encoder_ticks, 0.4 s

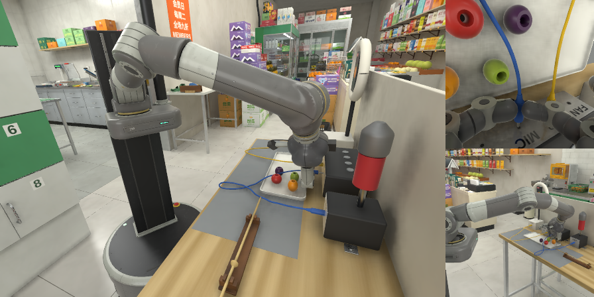R joints 5 71 53 64 -38 70 -113, 659 385 833, -21 50 -84, -49 69 53, 4, tips 0 -15 158, 30 94 177, 0 12 160, -30 103 173. Torso joints 698. Camera 1009 -114 1159, -80 45 -39, 51 86 -6
2103,2852,2652,2780,1613,2845,764,4,0,-15,158,30,94,177,0,12,160,-30,103,173,698

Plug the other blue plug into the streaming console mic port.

2091,2860,2649,2754,1610,2860,755,0,0,-6,152,30,94,177,0,-3,151,-30,107,170,698
